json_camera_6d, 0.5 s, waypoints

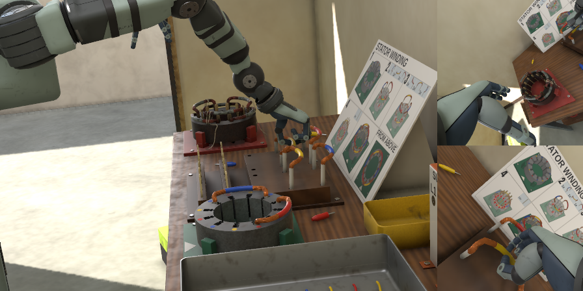R 178 1 1567, 10 94 33, 99 -11 3, 3, tips 14 25 90, 16 44 92, 6 36 62, -9 34 55. L -179 -274 1796, 11 94 31, -92 21 -32, 81, tips 13 10 103, 18 -89 104, 3 -89 105, -11 -90 102. Base. Camera 574, -10 -95 -31
{"right": {"position": [0.178, 0.001, 1.567], "rotation": [-0.061, -0.325, 0.944, 0.993, -0.111, 0.026], "gripper": 0.003, "thumb": [0.014, 0.025, 0.090], "index": [0.016, 0.044, 0.092], "middle": [0.006, 0.036, 0.062], "ring": [-0.009, 0.034, 0.055]}, "left": {"position": [-0.179, -0.274, 1.796], "rotation": [0.369, 0.253, -0.894, -0.923, 0.212, -0.320], "gripper": 0.081, "thumb": [0.013, 0.010, 0.103], "index": [0.018, -0.089, 0.104], "middle": [0.003, -0.089, 0.105], "ring": [-0.011, -0.090, 0.102]}, "base": [0.000, 0.000, 0.000]}

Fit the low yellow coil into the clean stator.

{"right": {"position": [0.175, -0.016, 1.561], "rotation": [-0.061, -0.325, 0.944, 0.994, -0.111, 0.027], "gripper": 0.000, "thumb": [0.015, 0.037, 0.087], "index": [0.018, 0.036, 0.087], "middle": [0.006, 0.036, 0.056], "ring": [-0.009, 0.034, 0.052]}, "left": {"position": [-0.179, -0.274, 1.796], "rotation": [0.369, 0.255, -0.894, -0.923, 0.213, -0.320], "gripper": 0.081, "thumb": [0.013, 0.010, 0.103], "index": [0.018, -0.089, 0.104], "middle": [0.003, -0.089, 0.105], "ring": [-0.011, -0.090, 0.102]}, "base": [0.000, 0.000, 0.000]}
